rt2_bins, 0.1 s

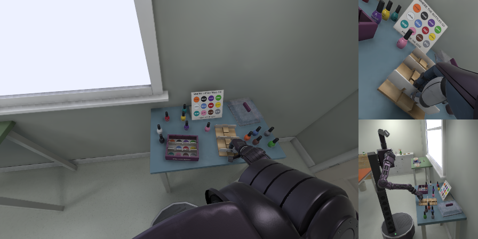R 264 -424 44, 7 -3 -100, 88 -47 8, 0, tips 13 33 104, 19 45 105, 5 44 105, -8 34 52, -17 33 47. Base. Camera 115 -37 719, 54 -27 -80, -46 -89 0

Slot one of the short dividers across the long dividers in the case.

0 128 128 134 128 128 128 255 128 128 128 128 128 128 128 128 128 128 128 128 128 128 128 128 128 128
